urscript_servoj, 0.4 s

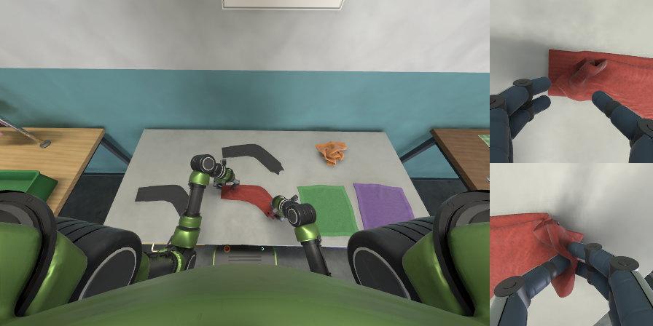R joints -11 -37 132 18 -59 151, 283 -152 852, 1 0 -100, -81 -58 -1, 0, tips 0 -9 144, 12 5 147, -12 6 147. L joints -11 -6 116 40 -99 110, 408 90 882, 0 0 -100, -1 -100 0, 45, tips 0 31 145, 12 -30 147, -12 -30 147. Torso joints 662. Base. Head 0 60. Camera 98 0 1651, 50 0 -87, 0 -100 0
servoj([-0.1866, -0.6543, 2.3113, 0.3222, -1.0241, 2.6284]) # right
rq_move(255) # right
set_thumb([0.000, -0.009, 0.144]) # right
set_index([0.012, 0.005, 0.147]) # right
set_middle([-0.012, 0.006, 0.147]) # right
servoj([-0.1833, -0.1051, 2.0164, 0.6934, -1.7232, 1.9166]) # left
rq_move(165) # left
set_thumb([0.000, 0.031, 0.145]) # left
set_index([0.012, -0.030, 0.147]) # left
set_middle([-0.012, -0.030, 0.147]) # left
set_torso([0.662])
set_base([0.000, 0.000, 0.0000])
set_head([-0.0007, 1.0471])

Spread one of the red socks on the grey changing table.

servoj([-0.2602, -0.5595, 2.3313, 0.2554, -1.1146, 2.7459]) # right
set_thumb([0.000, 0.021, 0.124]) # right
set_index([0.012, -0.021, 0.131]) # right
set_middle([-0.012, -0.021, 0.131]) # right
set_thumb([0.000, 0.031, 0.146]) # left
set_middle([-0.012, -0.031, 0.147]) # left
set_base([0.000, 0.000, -0.0002])
